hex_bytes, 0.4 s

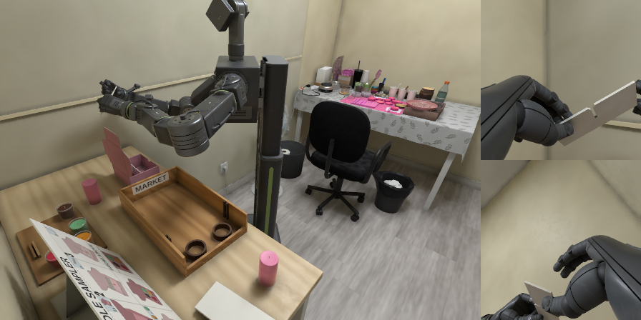R -518 295 1062, 46 -8 -89, -65 -70 -28, 33, tips 13 16 105, 20 62 105, 5 62 105, -9 34 56, -18 33 50. L -493 319 933, -66 42 62, 69 67 29, 0, tips 13 -33 104, 20 -45 105, 5 -45 105, -8 -35 50, -18 -34 45. Base. Camera 682, 1 51 86, 100 -1 0

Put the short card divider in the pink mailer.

80080080080080080096280080080080080080080080080080080080080080080086D8097E982D82882BFFF800800800800800800800800800800800800800800800800800800
